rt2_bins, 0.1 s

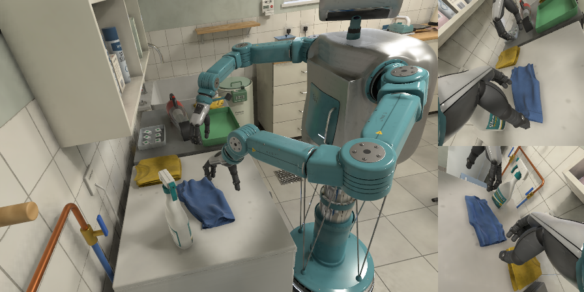R 552 -107 1030, 0 0 -100, 68 73 0, 36, tips 15 22 124, 21 72 125, 4 73 125. L 512 141 1007, -1 0 -100, -66 75 1, 89, tips 15 5 125, 21 -99 125, 4 -99 125. Base. Camera 578 795 1555, -8 -84 -53, -98 16 -10

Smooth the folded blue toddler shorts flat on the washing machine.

0 124 123 128 128 127 136 160 128 128 128 128 128 128 128 128 128 131 120 122 128 127 116 18 128 128 128 128 128 128 128 128 128 128 128 128
